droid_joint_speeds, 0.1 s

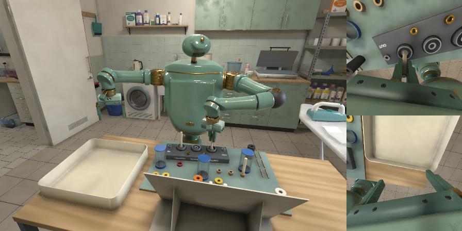R joints 103 73 -86 109 137 -123 55, 424 -385 1092, 1 0 -100, 41 -91 1, 110. L joints 93 39 -97 123 125 -108 94, 343 148 974, -16 8 -98, -42 -91 0, 11. Torso joints 356. Base. Camera 1211 115 1479, -90 -19 -40, -21 98 0

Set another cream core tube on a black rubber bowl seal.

[0.00, 0.00, 0.00, 0.00, 0.00, 0.00, 0.00, 0.00, 0.00, 0.00, 0.00, 0.00, 0.00, 0.00, 0.00, 0.94, 0.000, 0.000, 0.000, 0.00]
